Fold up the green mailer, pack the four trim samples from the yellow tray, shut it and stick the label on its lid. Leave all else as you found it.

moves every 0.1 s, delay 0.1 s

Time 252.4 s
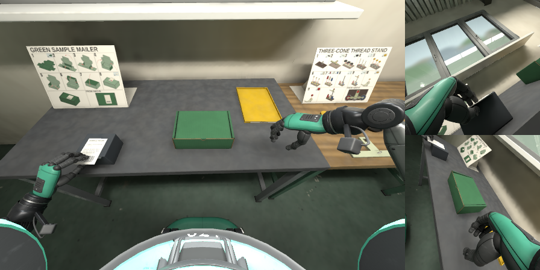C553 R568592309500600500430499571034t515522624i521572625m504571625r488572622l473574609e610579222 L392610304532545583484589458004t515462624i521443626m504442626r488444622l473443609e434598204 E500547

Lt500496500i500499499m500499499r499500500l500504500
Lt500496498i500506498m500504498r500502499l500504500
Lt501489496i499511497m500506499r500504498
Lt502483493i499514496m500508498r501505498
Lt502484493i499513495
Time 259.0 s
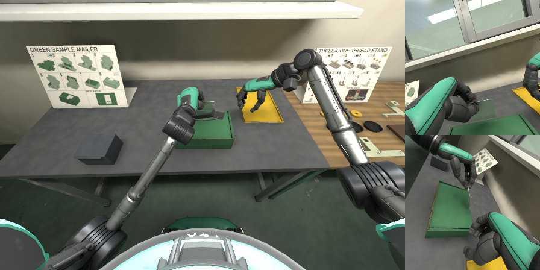C553 R546588349495600497414498551028t515525624i521568625m504568625r488569622l473571609e595573268 L501581350534572560520557420000t516460624i521450624m505449623r488449621l473448609e439600243 E500547

L499499500
hold
hold
L499500500
hold
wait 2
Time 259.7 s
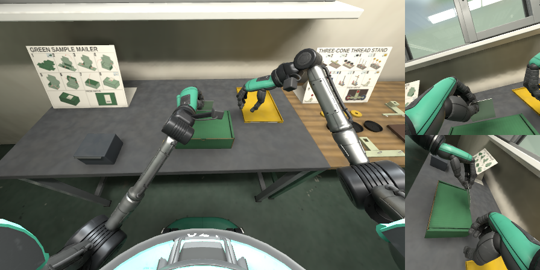C553 R546588349495600497414497551028t515525624i521568625m504568625r488569622l473571609e595573268 L501581350534572560520557420000t516459624i520449624m505449623r488450621l473448609e439600243 E500547

L499507499e492499500
L499514497e485498500
L499517494e486499496
R498500500500499500500 L500515491e492501490
R491501502500497500500 L500513488e496502486
R482503505500494500500 L500512487500500501500e497502485
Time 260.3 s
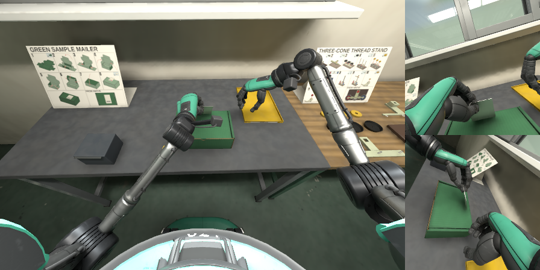C553 R546588349495600497414497551028t515525624i521568625m504568625r488569622l473571609e595573268 L501587348534572560520557420000t516460624i520449624m504448623r488450621l473448609e434600242 E500547

R470506508499491500500 L500512487e497502485
R461508510499489500500 L500513487e497502485
R454509511500489501500 L500515489
R451510510501490501500 L500516490e503502481
R450511506 L500516491e504502481
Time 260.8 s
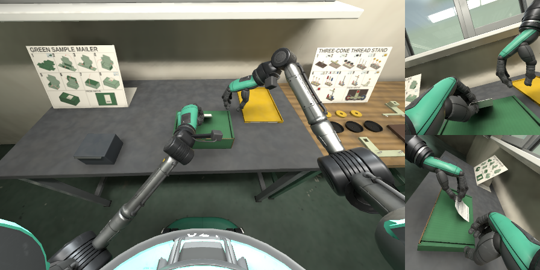C553 R531591353496600495407498537028t515525624i521568625m504568625r488569622l473571609e585572277 L500593341533572561520557421000t516460624i520449624m504448623r488450621l473448609e433601234 E500547

R451511503500497500500 L500516492e502501484
R456511501500500500500 L500517494e500501489
R462509502 L500517496e500500491
R472508501 L500511498e500500494
R480505501 Lt502490496i500508496r500501500e500500498
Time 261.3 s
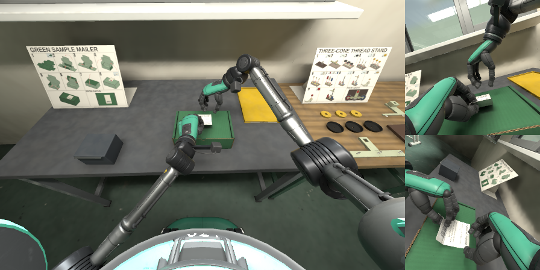C553 R507597356496600495405498532028t515525624i521568625m504568625r488569622l473571609e569572283 L500603338533572561520557421000t516460624i520449624m504448624r488450621l473448609e434601227 E500547

R489503500 Lt502489496i500509496r500501499
Lt502487495i500510495m500504498r500502499
Lt502485494i499511495
Lt502484494m500505498
hold
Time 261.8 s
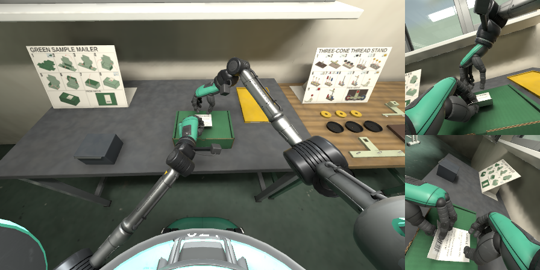C553 R502598356496600495405497532028t515525624i521568625m504568625r488569622l473571609e568572283 L500603338533572561520558421000t516459624i521450624m504448623r488450621l473448609e433601227 E500547

R500502499
R500507498
R501512497
R501514497501500500500
R500512498
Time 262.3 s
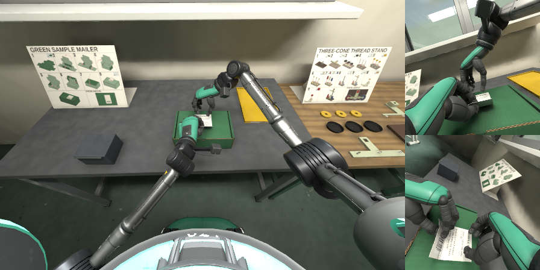C553 R503601355496600495405497532028t515525624i521568625m504568625r488569622l473571609e568573282 L500603338533572561520558421000t516459624i520450624m504448624r488450621l473448609e433601227 E500547

R500508499
R500506500
R500505500
R500505500
R500506500
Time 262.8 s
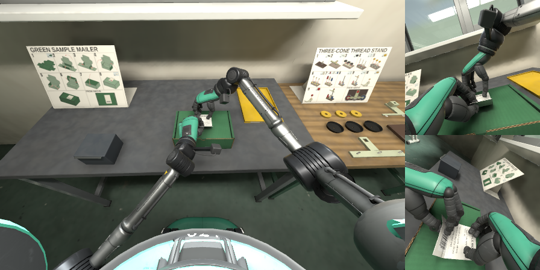C553 R503605355495600496405497532028t515525624i521568625m504568625r488569622l473571609e568575281 L500603338533572561520558421000t516459624i520450624m504448624r488450621l473448609e433601227 E500547

R500507500
hold
hold
Rm500500501
hold
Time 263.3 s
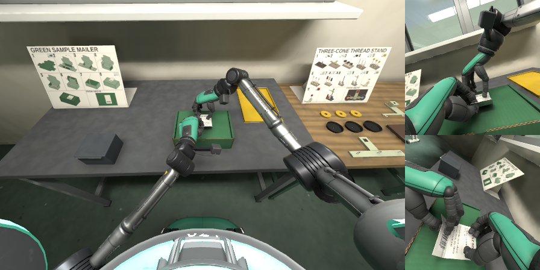C553 R503605355496600497405497532028t515525624i521568625m504568625r488569622l473571609e568575281 L500603338533572561520558421000t516459624i520450624m504448624r488450621l473448609e433601227 E500547

hold
R500506500m500501501 Lt501492498i500506498m500503499r500501500
L500500501t499500500i500501500m500501500r500501500
Rt499500501 L500499501t500501500i500499500m500499500r500499500l500499500
L500498501t500502500i500498500m500498500r500498500l500498500
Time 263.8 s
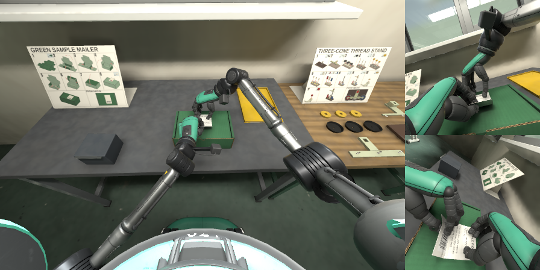C553 R503605355496600497405497532028t515525624i521568625m504568625r488569622l473571609e568575281 L500603338533572561520558421000t516460625i521449624m504447624r488450622l473448609e433601227 E500547

Rm500502501 Lt500502500i500497500m500497500r500497500l500497500
Rt499500500 L500499500t500503500i500497500m500497500r500496500l500496500
Rt499500500 L500499494t500510500i500491501m500491501r500489500l500492500
L500498487t500511499i500491501r500489500l500493500
L500498481t500512499i500492501r500491500l500493500
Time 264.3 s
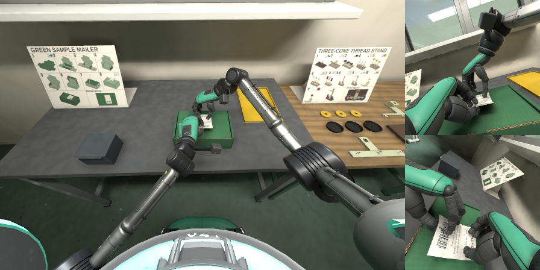C553 R503605355496600497405497532028t516525625i521568625m504568625r488569622l473571609e568575281 L500602337533572561520557421005t515463624i521445624m504443624r488444621l473443609e433601226 E500547

L498496479t500505500i500497501m500499501r500497500l499495500
Rt496499500 L486488479500500502500t500504500i500494500m500495500r500494500l500492500e481495486
L471481480499501505500t500507501i500489500m500489500r500489500l500487500
L456483488498502510500t500512501i500484500m500485500r500489500l499484500
L447489499496504513500t500510500m500488500r500489500l500488500
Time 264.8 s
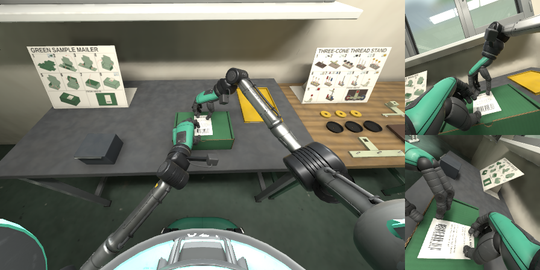C553 R502605355495600497405497532027t517526625i521568625m504569625r488569622l473571609e568575281 L495598327531573560518558420028t515476624i521433625m504432625r488431621l473430609e426599219 E500547

Rt496498500 L443492506496504516500e441474512
L443492507496504516500m500498500l500498500
Rt495498500 L443493507496504516500
L444493507496504516500
L449494506497504515500e453452503
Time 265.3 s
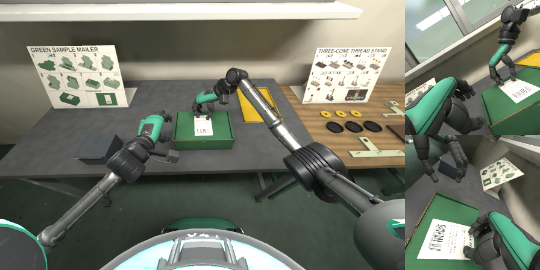C553 R502605355496600497405497532028t516526624i521568625m504568625r488569622l473571609e568575281 L467593328515583554498555417050t515485624i521421626m504421625r488421621l473418609e399585223 E500547

L455494504497503513500e461452501
Rt495498500 L465496503497502510500e472460500
Rm500502500 L475497502498501507500e482471499
L487499502499501504500
hold
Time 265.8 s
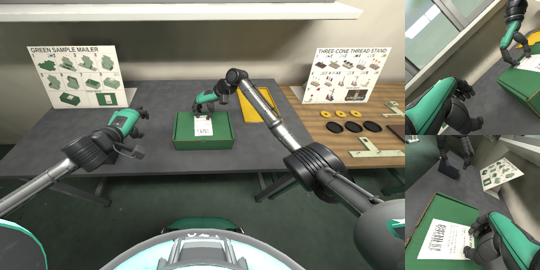C553 R502605355496600497405497532028t515526624i521568625m504568625r488569622l473571609e568575281 L446591329501587550483550415050t515485624i521420626m504421625r488421621l472418610e381565223 E500547

hold
hold
L500500501
hold
R498506498500497500500
R493507493500494500500t496497500m501500501
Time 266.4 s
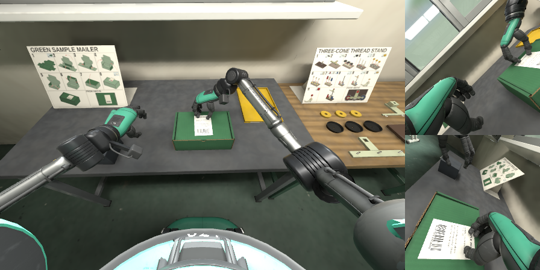C553 R502605355496600497405497532028t515526624i521568625m504569625r488569622l473571609e568575281 L445591329500587550482549415050t515485624i521420626m504421625r488421621l472418610e380563223 E500547

R492507486499492500500
R495507479499493500500t502503500i500499500
R499507475499495500500t506510499i500497500m499500500
R501507473499496500500t507513498i500495499m499499499
R502507473499496500500
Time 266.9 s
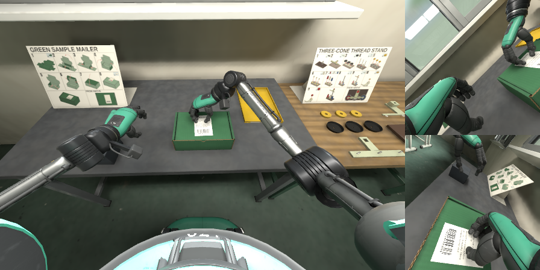C553 R500606346497600497402497521020t513531623i521566625m504567624r488569622l473571609e570578277 L445591329500587550482549415050t515485624i521420626m504421625r488421621l472418610e380563223 E500547

R502506474499497500500t503502500i500499500
R502505474499497500500t501496501i500501500m500501501
R502505474t501494502i500503501
R506506479498498500500t501494502
R513506490t501494502m500502502
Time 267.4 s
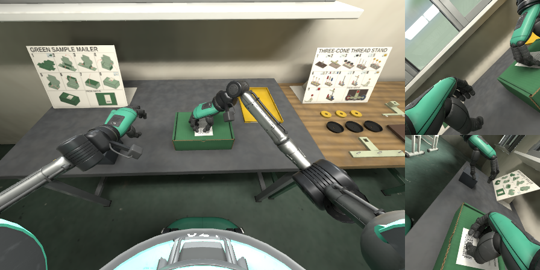C553 R501606335496600497402497518017t514534622i521565625m504566624r488569622l473571609e575582272 L445591329500587550482549415050t515485624i521420626m504421625r488421621l472418610e380563223 E500547

R514506503i500501500
R510506515t500493501i500501500
R504507523t499494501m500500501
R502508526
R501508527
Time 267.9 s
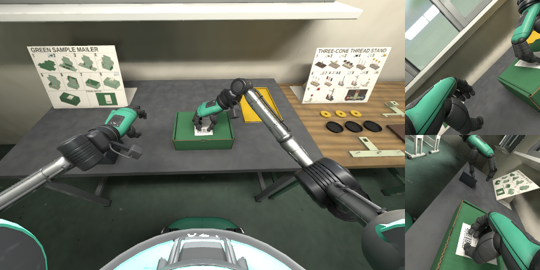C553 R504606339496600496401496516021t519530623i521567625m504566624r488569622l473571609e576581273 L445591329500587550482549415050t515485624i521420626m504421625r488421621l472418610e380563224 E500547

R500508527
R500508527t496496501
R500508527
R501508526t495497501
R501508525
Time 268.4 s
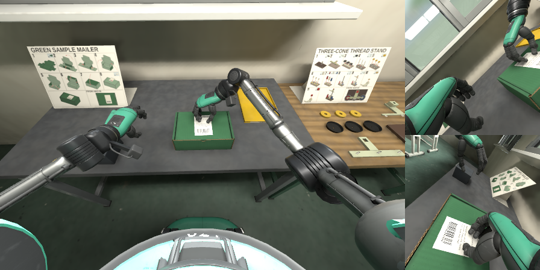C553 R504606351496600495401497516022t520530623i521567625m504565624r488569622l473571609e569575281 L445591329500587550482549415050t515485624i521420626m504421625r488421621l472418610e380563224 E500547

R501508519
R501509511
hold
hold
R499501499500498500500t494501500i500498500m500501501r500494500l499494500
R497501497500495500500t496512498i500493499m500498500
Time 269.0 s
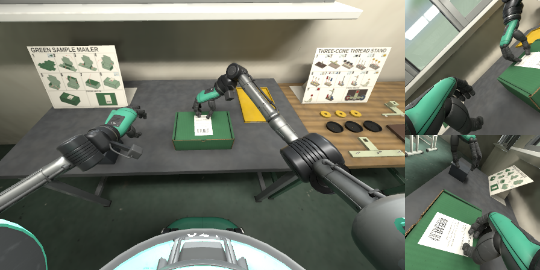C553 R503605357496600495401497517022t521529623i521567625m504566624r488569622l473571609e565571285 L445591329500587550482549415050t515485624i521420626m504421625r488421621l472418610e380563224 E500547

R490502497500492500500t499524492i499486496m500495498l500495500
R485502497500491500500t502529488i499484495m500493498
R487503498500492500500t502521490i499488496m500494499
R494504499500494500500t501510496i500492498m500497500
R499505500t499481507i501505502m500505503
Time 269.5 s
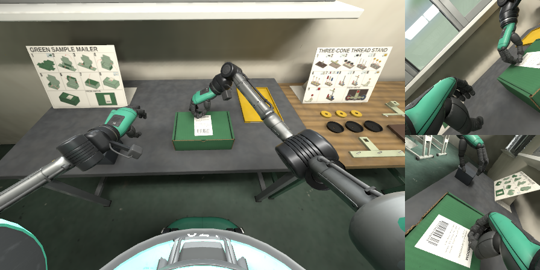C553 R499606355497600495400497505000t516550617i520557623m504558622r488562621l473565609e562569286 L445591329500587550482549415050t515485624i521420626m504421625r488421621l472418610e380563223 E500547

R500500501500500500500m500507504
Ri500507502m500508504r499501501
Rt499491503i500505502m500507504
Rt499494502i500501501m500506503
Rt499494501i500499500
